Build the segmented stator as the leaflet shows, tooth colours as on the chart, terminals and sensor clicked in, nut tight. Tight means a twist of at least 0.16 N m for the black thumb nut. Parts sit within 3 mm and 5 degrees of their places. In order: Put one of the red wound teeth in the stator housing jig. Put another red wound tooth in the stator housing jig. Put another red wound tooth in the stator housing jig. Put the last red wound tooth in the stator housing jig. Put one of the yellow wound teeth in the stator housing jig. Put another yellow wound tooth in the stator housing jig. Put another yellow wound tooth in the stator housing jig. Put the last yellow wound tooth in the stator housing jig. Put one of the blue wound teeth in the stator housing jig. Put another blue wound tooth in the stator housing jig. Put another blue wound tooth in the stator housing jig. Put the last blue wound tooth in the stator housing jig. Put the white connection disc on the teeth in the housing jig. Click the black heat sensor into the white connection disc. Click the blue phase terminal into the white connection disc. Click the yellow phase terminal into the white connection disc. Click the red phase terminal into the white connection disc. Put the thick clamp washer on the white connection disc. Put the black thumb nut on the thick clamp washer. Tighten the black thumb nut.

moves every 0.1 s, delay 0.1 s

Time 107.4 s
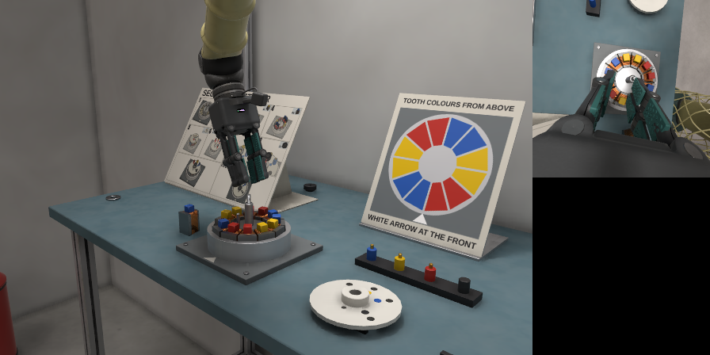C514 R488553473526591467421500439030e493432395

R450506522500489500500e485497534
R455510519500491500500e487499532
R463512516500493500500e489503529
R471513513501495501500e492505524
R482514508501498501500e496506517
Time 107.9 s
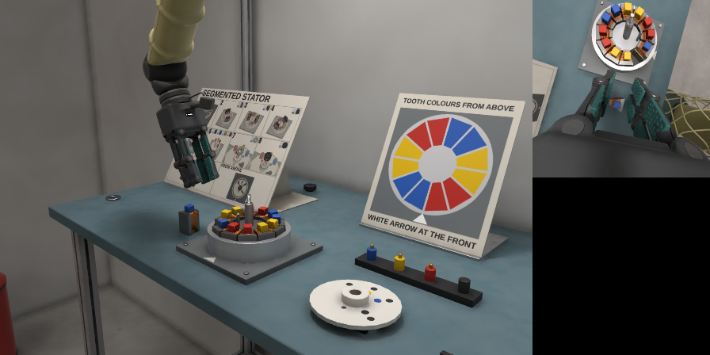C514 R465558482531590471432500427030e486431412

R491512503e499506511
R496508501e500505505
hold
hold
hold
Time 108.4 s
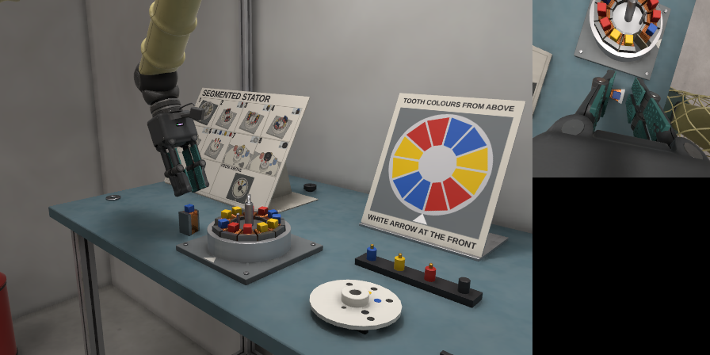C514 R463562483531591472432500427030e485433415

hold
hold
R500500500
hold
R501501500
hold
R500500500
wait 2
